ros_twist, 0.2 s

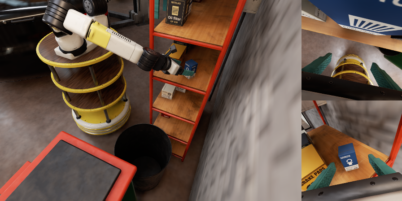R 811 -100 983, 47 72 -51, 84 -54 0, 92. L 582 110 1148, 0 0 -100, 0 -100 0, 110. Camera 940 -801 1508, -28 60 -75, 91 42 0

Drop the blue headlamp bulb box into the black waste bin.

right_twist: {linear: {x: 0.007, y: 0.016, z: 0.000}, angular: {x: 0.02, y: 0.00, z: 0.03}}
right_gripper: {position: 0.092}
left_twist: {linear: {x: 0.000, y: 0.000, z: 0.000}, angular: {x: 0.00, y: 0.00, z: 0.00}}
left_gripper: {position: 0.110}
